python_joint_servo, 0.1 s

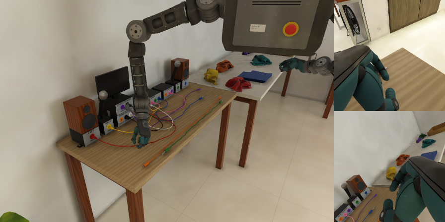R joints -33 46 -12 134 67 -15 27, 345 -98 369, 8 89 -44, 99 -2 15, 9, tips 18 30 106, 18 64 108, 7 43 75, -10 40 66. L joints -37 73 -59 83 97 -37 -130, -202 516 64, -37 29 -88, 58 81 2, 8, tips 17 -30 106, 18 -63 107, 7 -43 74, -10 -40 66. Torso joints 611. Base. Camera -986 45 726, 83 32 -46, 36 -93 -1
right.servo_j([-0.571, 0.805, -0.212, 2.342, 1.167, -0.255, 0.465])
right.gripper.move(0.009)
right.move_thumb(0.018, 0.030, 0.106)
right.move_index(0.018, 0.064, 0.108)
right.move_middle(0.007, 0.043, 0.075)
right.move_ring(-0.010, 0.040, 0.066)
left.servo_j([-0.646, 1.281, -1.025, 1.448, 1.694, -0.639, -2.269])
left.gripper.move(0.008)
left.move_thumb(0.017, -0.030, 0.106)
left.move_index(0.018, -0.063, 0.107)
left.move_middle(0.007, -0.043, 0.074)
left.move_ring(-0.010, -0.040, 0.066)
torso.move(0.611)
base.move(0.000, 0.000, 0.000)

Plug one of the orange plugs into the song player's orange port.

right.servo_j([-0.572, 0.804, -0.211, 2.343, 1.166, -0.256, 0.466])
right.move_index(0.017, 0.064, 0.108)
left.servo_j([-0.702, 1.243, -0.968, 1.444, 1.933, -0.621, -2.299])
left.move_thumb(0.018, -0.030, 0.106)
left.move_middle(0.007, -0.043, 0.075)
left.move_ring(-0.009, -0.040, 0.065)
